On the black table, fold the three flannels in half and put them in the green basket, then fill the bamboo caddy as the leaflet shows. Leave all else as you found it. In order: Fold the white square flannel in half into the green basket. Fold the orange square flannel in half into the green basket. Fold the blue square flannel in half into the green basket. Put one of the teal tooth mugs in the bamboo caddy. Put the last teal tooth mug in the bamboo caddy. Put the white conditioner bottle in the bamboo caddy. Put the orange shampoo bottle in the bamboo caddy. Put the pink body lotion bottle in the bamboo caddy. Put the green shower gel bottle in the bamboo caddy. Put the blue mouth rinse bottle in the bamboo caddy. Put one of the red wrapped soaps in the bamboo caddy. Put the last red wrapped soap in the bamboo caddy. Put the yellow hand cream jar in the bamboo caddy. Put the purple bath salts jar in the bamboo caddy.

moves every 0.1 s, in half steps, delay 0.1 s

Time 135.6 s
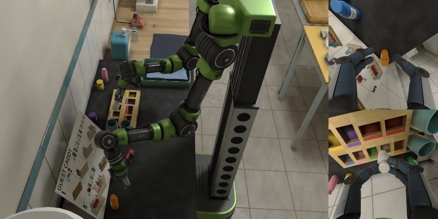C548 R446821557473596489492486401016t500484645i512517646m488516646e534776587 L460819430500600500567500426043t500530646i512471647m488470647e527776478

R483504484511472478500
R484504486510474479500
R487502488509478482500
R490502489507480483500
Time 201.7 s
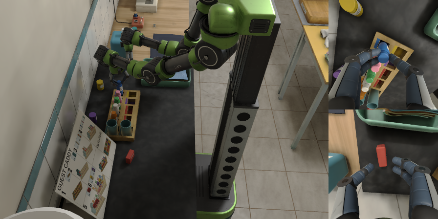C548 R452835654500600499515499401041t500471645i512528647m488529646e537777607 L443824591497600507595501530016t500519646i512486647m488485646e496750531

L503510496
L504512498
L504514498
L504514498
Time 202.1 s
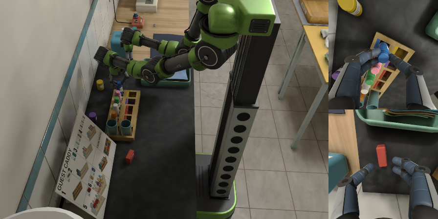C548 R452835654500600499515499401041t500471645i512528647m488529646e537777607 L443826591497600507596501530016t500519646i512486647m488485646e496749532

L503514496
L503514496
L501512497
L503510496
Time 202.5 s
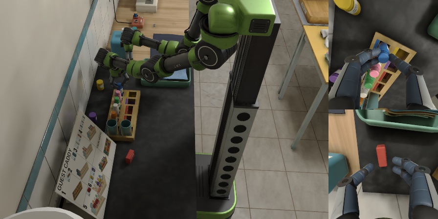C548 R452835654500600499515499401041t500471645i512528647m488529646e537777607 L443829591497600507596501530016t500519646i512486647m488485646e495747532

L503506496
hold
hold
hold
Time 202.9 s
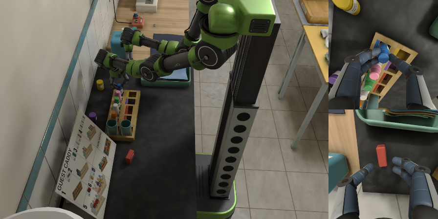C548 R453834654500600499515499401041t500471645i512528647m488529646e537777607 L443830591497600507596501530016t500518646i512486647m488485646e494747533

Lt500493498i500508497m500504499
Lt500498499i500503499m500501499
Lt500501500i500499500m500499500
Lt500502500i500498500m500498500
Lt500503500i500497500m500496500
Lt500504500i500496500m500495500
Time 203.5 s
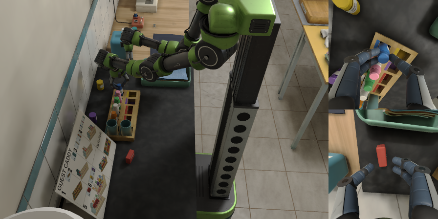C548 R452835654500600499515499401041t500471645i512528647m488529646e537777607 L443831591497600507595501530021t500521646i512484647m488483646e494747533

Lt500508500i500489500m500491500
Lt500506500
Li500493500
hold
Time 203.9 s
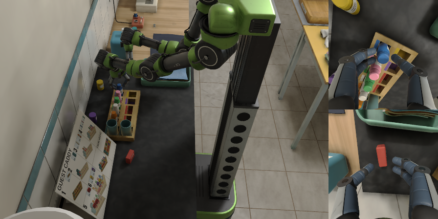C548 R452835654500600499515499401041t500471645i512528647m488529646e537777607 L443831591497600507596501530036t500528646i512474647m488475646e494747533

L504496498
L504488498499498498500
L504478498
L504470495498498496500
L506466495t500499500
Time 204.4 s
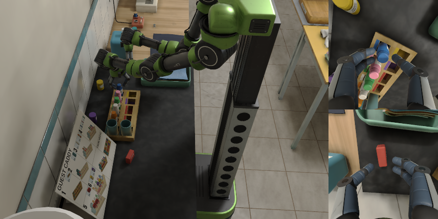C548 R452835654500600499515499401041t500471645i512528647m488529646e537777607 L443829591497600506595501530037t500528646i512474647m488474646e495747532

L503462496501500502500
L498460501505502506500t500497500i500503500m500503501
L493458504511502512500t500497499i500503499m500502500
L491460505514504520500t500497500i500503500m500502500
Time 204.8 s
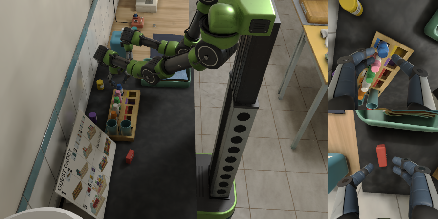C548 R452835654500600499515499401041t500471645i512528647m488529646e537777607 L443822591496600507595502530035t500526646i512475647m488475647e497751530

L496462500517504525500
L504468495518506527500t500495499i500503499m500503499
L518474486518508527500t500495500i500505500m500505500
L527478477517510525500t500495500
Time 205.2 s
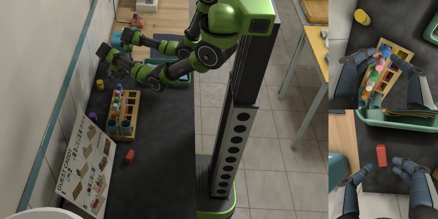C548 R452835654500600499515499401041t500471645i512528647m488529646e537777607 L441816591483597517595512528028t500522645i512478646m488477646e506760524

L538480469517510525500t500496501i500504501m500504501
L545482461515510524500t500496500i500504500m500504500
L554484457515512524500t500495500i500505500m500505500
L560486451512512523500t500495500i500505500m500505500
